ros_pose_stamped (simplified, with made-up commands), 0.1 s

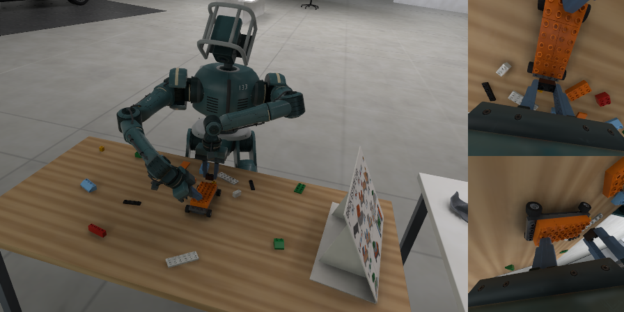R 531 -115 71, -29 59 -75, -96 -16 24, 0. L 406 -70 81, 0 0 -100, -29 -96 0, 31. Base. Camera 1531 -118 828, -86 10 -50, 7 99 7
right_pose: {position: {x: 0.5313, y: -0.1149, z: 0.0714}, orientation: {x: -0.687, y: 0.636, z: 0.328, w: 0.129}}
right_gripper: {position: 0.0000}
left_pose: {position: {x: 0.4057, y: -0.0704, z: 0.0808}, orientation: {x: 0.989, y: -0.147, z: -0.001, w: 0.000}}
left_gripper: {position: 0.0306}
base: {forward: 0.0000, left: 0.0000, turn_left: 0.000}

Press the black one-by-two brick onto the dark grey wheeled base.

right_pose: {position: {x: 0.5312, y: -0.1149, z: 0.0710}, orientation: {x: -0.687, y: 0.636, z: 0.326, w: 0.129}}
right_gripper: {position: 0.0003}
left_pose: {position: {x: 0.4061, y: -0.0697, z: 0.0811}, orientation: {x: 0.989, y: -0.147, z: -0.001, w: 0.000}}
left_gripper: {position: 0.0002}
base: {forward: 0.0001, left: 0.0000, turn_left: 0.000}
